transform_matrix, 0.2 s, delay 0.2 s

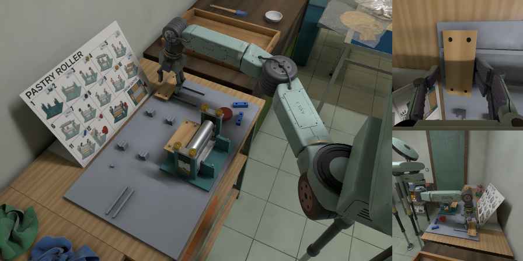R 853 -311 49, 17 0 -99, -99 0 -17, 70. Camera 345 428 845, 29 -56 -77, -88 -47 0
matrix: 0.001 -0.985 0.172 0.853 -1.000 -0.001 0.002 -0.311 -0.002 -0.172 -0.985 0.049; gripper: 0.070

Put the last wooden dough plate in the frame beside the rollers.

matrix: 0.000 -0.985 0.172 0.853 -1.000 0.000 0.001 -0.311 -0.001 -0.172 -0.985 0.038
